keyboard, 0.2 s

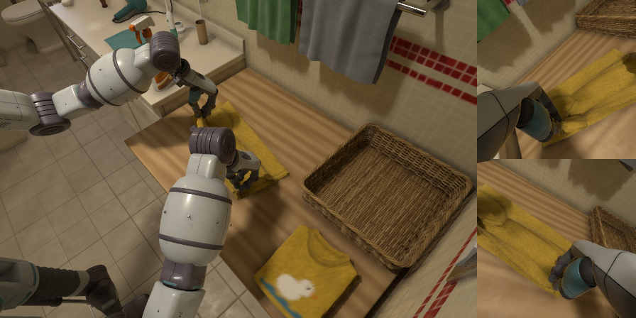R -53 726 457, -22 97 -13, 84 25 48, 0, tips 21 57 150, 35 63 153, 6 65 153. L -178 671 718, -24 96 -13, -84 -27 -47, 0, tips 20 -53 151, 29 -69 154, 6 -66 153. Base. Camera 771, -5 79 61, 100 7 0

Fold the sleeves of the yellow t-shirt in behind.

R> d6 r1 w3 k1 j1 L> d14 f5 w8 k1 j2
